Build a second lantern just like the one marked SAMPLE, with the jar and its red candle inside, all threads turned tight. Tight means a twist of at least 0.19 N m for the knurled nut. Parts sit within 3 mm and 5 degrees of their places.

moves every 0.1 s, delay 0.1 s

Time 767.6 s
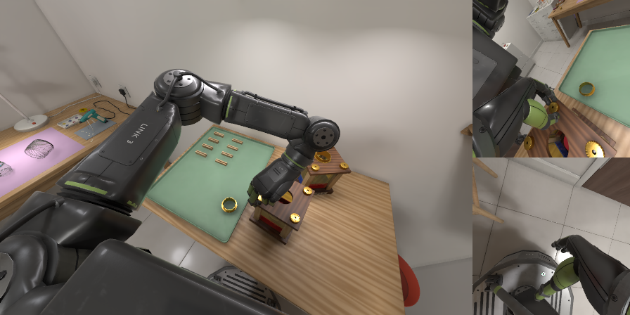C548 R571746184464576554550565443096t515488623i521606624m504606625r487607622l472604602e561619170 L523602302500600500586500551023t514472624i524434625m505433625r490457556l478458551e476541325 E519548

L499500500500468500500r500500505l500501504
L499499500500459500500r500501503l500501503
L499499500500454500500r500500502l501502503
L499499500500453500500l501502503
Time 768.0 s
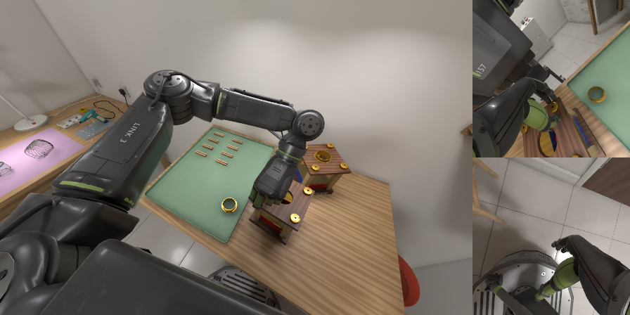C548 R571746184464576554550565443096t515488623i521606624m504606625r487607622l472604602e561619170 L523602302500600501556500583031t515476624i524430625m506431625r490459561l478460555e469542327 E519548

L499500500500454499500r500500502e459499503
L499500500500454499500r500500502
L499499500500454500500l500500501e458492497
L499499499500454500500r499500502
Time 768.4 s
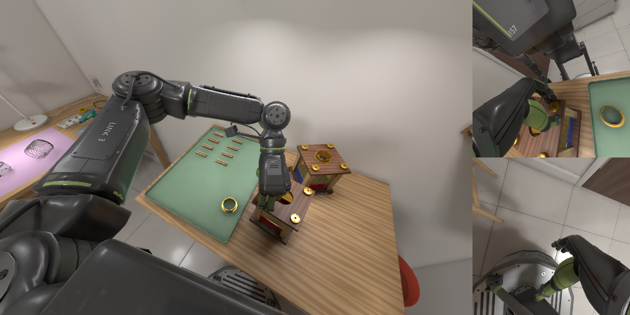C548 R571746184464576554550565443096t515488623i521606624m504606625r487607622l472604602e561619170 L523603302499600501489499599031t515476624i524430625m506431625r491459563l479462558e452543329 E519548

L499499499500453499500l500499501e462484491
L499499499500454499500r500500502l500499501
L499499499500458499500e477473488
L500499499500462500500
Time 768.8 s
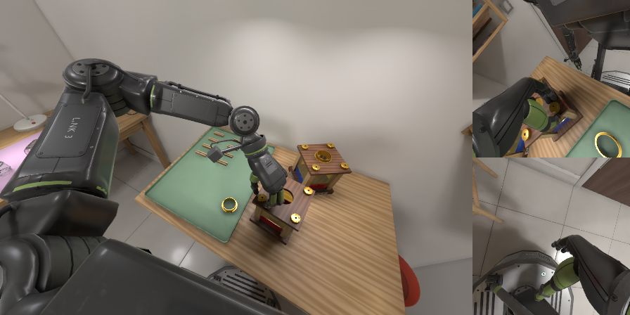C548 R571745184464576554550565443096t515488623i521606624m504606625r487607622l472604602e562619169 L523602302499600500427499568031t515476624i524430625m506431625r490459565l479461559e436535326 E519548

L501499500500465500500e500458485
L501499500500473500500
L500499500500480500500e515459483
L500500500500483500500e519462483
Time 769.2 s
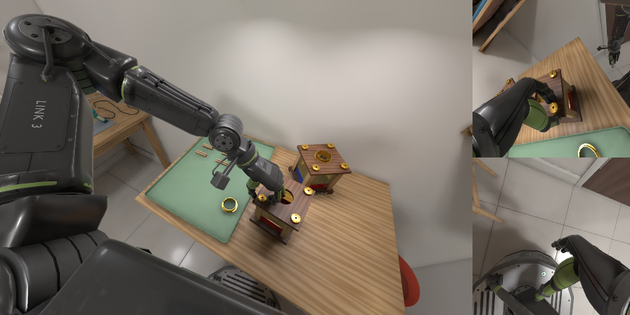C548 R571746184464576554550565443096t515488623i521606624m504606625r487607622l472604602e562619170 L524602301500600500403500524031t515476624i524430625m506431625r490459566l479461559e435519320 E519548

L499500500500484500500e511479490
L499500499500484500500
L500499501500483500500
L500499502500484500500
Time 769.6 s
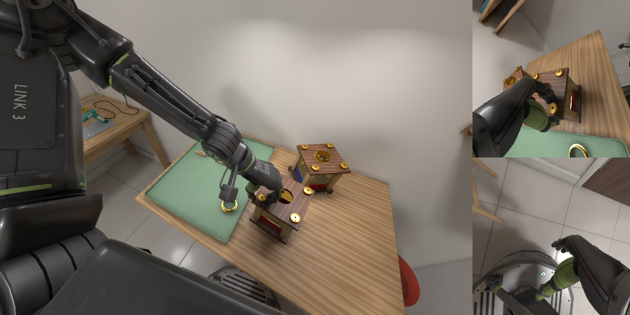C548 R571746185464576554550565443096t515488623i521606624m504606625r487607622l472604602e561619170 L523602301500600500400500500031t515476624i524430625m506431625r490459566l479461559e439511316 E519548

L500499502500489500500
L501499500500495500500
hold
hold
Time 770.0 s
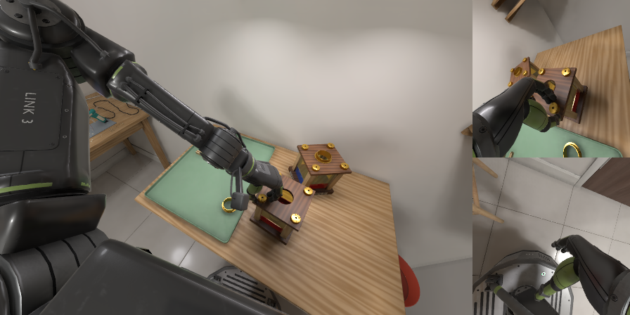C548 R571745184464576554550565443096t515488623i521606624m504606625r487607622l472604602e562619169 L524602301500600500401500483031t515476624i524430625m506431625r490459566l479461559e437515318 E519548

hold
L499500501
hold
hold
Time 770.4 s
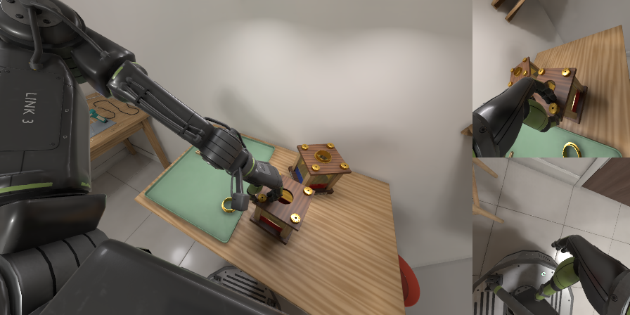C548 R571745184464576554550565443096t515488623i521606624m504606625r487607622l472604602e562619170 L524602301500600500401500483031t515476624i524430625m506431625r490459566l479461559e437515318 E519548

L499500501
Lt500496500i499505500m500505500
L499499501
Lt500496500i500505500m500505500
Lt500496500i500504500m500503500
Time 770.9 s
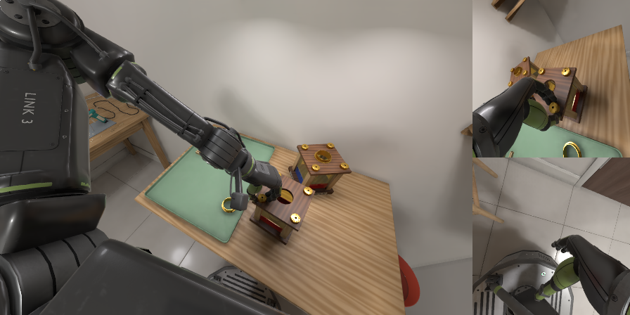C548 R571745184464576554550565443096t515488623i521606624m504606625r487607622l472604602e562619170 L523602301500600500401500483024t515473624i523434625m506435625r490459566l479461559e437516318 E519548

Lm500501500
Lt501488497i499506498m500507497r500500499l500500499
Lt502475490i498512495m499513494r500500497l501500497
Lt503471488i498514494m499515493
L499500500500506500500t502475491i498512496m499513495r500500497e497503501
L499500500500516500500i498513496m500513495r500500497l501500497e496500499
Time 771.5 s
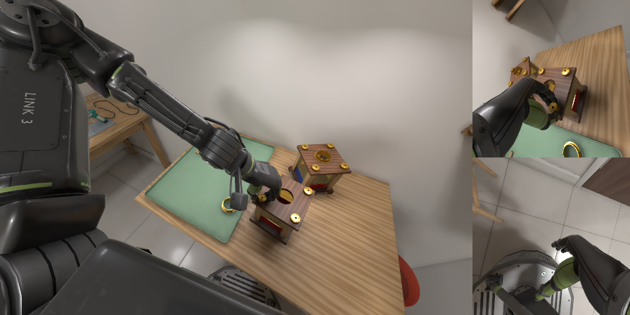C548 R571745184464576554550565443096t515488623i521606624m504606625r487607622l472604602e562619170 L523602301500600500401500484017t515469623i524437625m506437625r490459564l479461557e437516318 E519548

L499500501500523500500t502478492i498512496e499497498
L500499501500523500500t501480493i498511497m500511496r500500497e495509503
L500499501500522500500t500483494i498510497m499510496r500500497l500500498e488529511
L500499500499522499500t499485495i499509498m499508497e486541514
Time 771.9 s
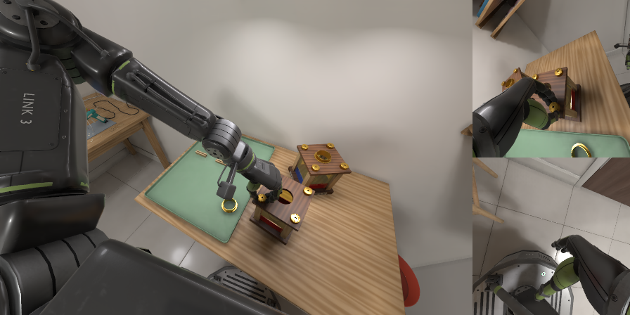C548 R571745184464576554550565443096t515488623i521606624m504606625r487607622l472604602e561619169 L523602302499600500401499512017t517469624i524437625m506437625r491460561l480461554e435517318 E519548

L500499500499523499500t499487496i499508498m500507497r499499497l500499498e490545514
L499500501500532500500t499488497i499507498m500506498e498550514
L499500501500541500500t498489497i499506498l500499499
L499500501500546500500t498490497m500506498r500499499l500499499
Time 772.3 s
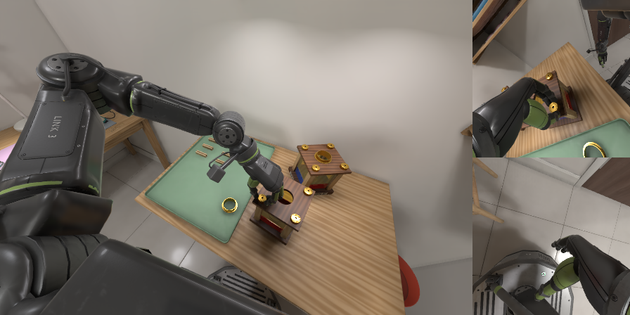C548 R571746184464576554550565443096t515488623i521606624m504606625r487607622l472604602e561619170 L523602301500600500412500548017t516469624i524437625m506437625r490459558l479460552e432537324 E519548

L500500501500547500500t498491497i499506498
L500500501500547499500r500499499l500499499e538511508
L499499501500547499500t499492498i499505499m500505498r500499499
L499499501500547500500t499489497i499506498m500507497
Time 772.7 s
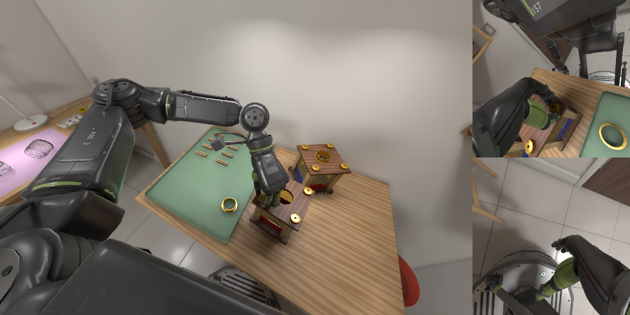C548 R571746184464576554550565443096t515488623i521606624m504606625r487607622l472604602e561619170 L523602301500600500464500593018t515470624i524437625m506437625r490458557l479459551e444547329 E519548

L500500501500547500500m500506497e544502500
L500500501501546500500t499492498i499504499m500505498e542493497
L499499501501546500500t499490498i499505499m500506498e540491495
L499499501501547500500t500487496i499507498m500507497
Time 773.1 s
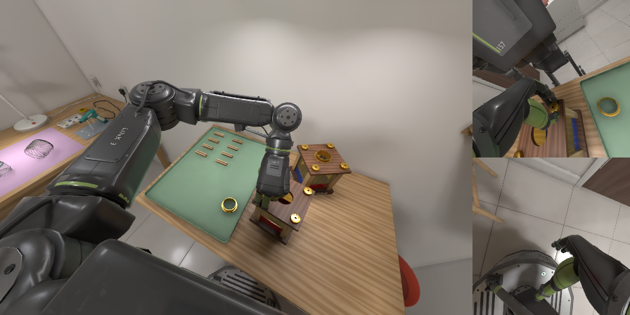C548 R571745184464576554550565443096t515488623i521606624m504606625r487607622l472604602e561619169 L523602301500600499533500594018t515470624i524437625m506437625r490458556l478459551e462547329 E519548

L499499501501545500500t500490497i499506498m500506498e532491493
L499499501500532500500t500497499i500502499m500502499e522488494
L499499501500519500500t500502500i500498500m500499500e513487495
L498499501501509500500t500503500i500496500m500497500
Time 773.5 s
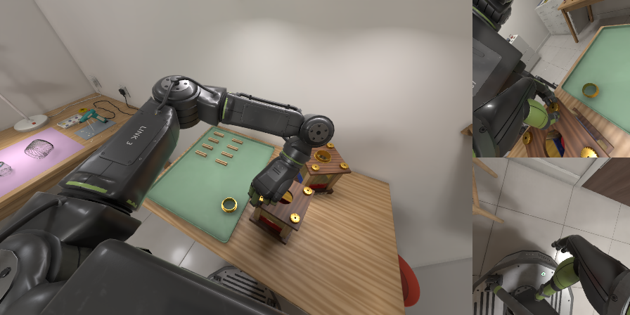C548 R571746184464576554550565443096t515488623i521606624m504606625r487607622l472604602e561619170 L523602302500600500582500558018t516470624i524437625m506437625r490458556l478459551e474544326 E519548

L499499500501501500500t500505500i500495500m500495500
L499500500500488500500e496494500
L499500501500476500500i500497500m500497500r500501502l500501501
L499499501500465500500m500498500r500503503l500502505
